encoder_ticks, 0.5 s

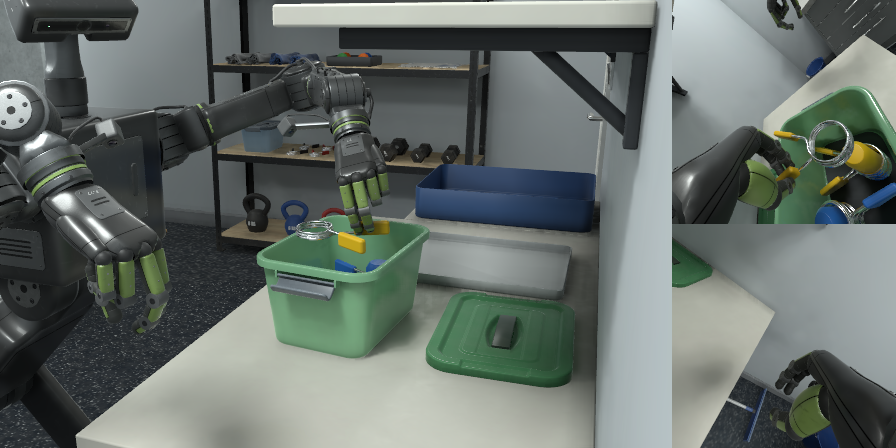R joints 129 88 -101 124 -98 85 -139, 393 -376 196, -1 0 -100, 100 -10 -1, 24, tips 15 27 124, 23 66 126, 6 66 125, -10 40 66, -22 39 59. L joints 114 42 -101 104 104 -49 -15, 499 75 181, 25 3 -97, -30 95 -5, 5, tips 14 -36 124, 23 -57 125, 5 -57 125, -10 -43 56, -22 -42 51. Torso joints 352. Base. Camera 823 -935 487, -33 90 -28, 94 34 0
3512,3047,902,3458,938,3013,469,24,15,27,124,23,66,126,6,66,125,-10,40,66,-22,39,59,3344,2531,898,3230,3229,1491,1875,5,14,-36,124,23,-57,125,5,-57,125,-10,-43,56,-22,-42,51,352,0,0,2048

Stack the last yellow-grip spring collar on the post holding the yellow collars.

3511,3048,901,3458,937,3011,470,25,15,27,124,23,66,126,6,67,125,-10,40,67,-21,39,59,3326,2535,862,3252,3188,1536,1899,0,17,-60,114,21,-45,120,5,-46,119,-10,-43,56,-21,-41,51,353,0,0,2048
